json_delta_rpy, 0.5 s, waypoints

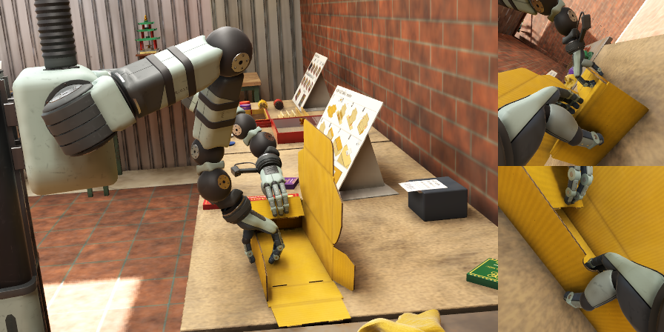R 409 -88 15, -2 1 -100, 100 -9 -2, 30, tips 13 16 104, 16 62 105, 3 56 105, -10 52 102. L 491 59 58, 2 -35 -94, 20 92 -34, 62, tips 13 -3 105, 18 -78 105, 3 -77 105, -11 -74 103. Base. Camera 56 -1273 537, 26 93 -25, 95 -29 -7

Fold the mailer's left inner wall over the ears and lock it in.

{"right": {"position": {"x": -5.1, "y": 2.2, "z": -11.5}, "rotation": {"roll": 0.0, "pitch": 2.7, "yaw": 0.3}, "grip": 0.33, "thumb": {"thumb_x": 0.1, "thumb_y": 1.4, "thumb_z": -0.1}, "index": {"index_x": 1.9, "index_y": -4.8, "index_z": -0.4}, "middle": {"middle_x": 0.0, "middle_y": 0.1, "middle_z": 0.0}, "ring": {"ring_x": 0.0, "ring_y": -0.6, "ring_z": 0.0}}, "left": {"position": {"x": 10.0, "y": 2.3, "z": -17.2}, "rotation": {"roll": 11.6, "pitch": -14.3, "yaw": 1.1}, "grip": 0.63, "thumb": {"thumb_x": -0.3, "thumb_y": -6.9, "thumb_z": 0.2}, "index": {"index_x": -0.4, "index_y": 5.9, "index_z": 0.5}, "middle": {"middle_x": 0.0, "middle_y": 3.4, "middle_z": 0.0}, "ring": {"ring_x": 0.0, "ring_y": 2.4, "ring_z": 0.0}}}
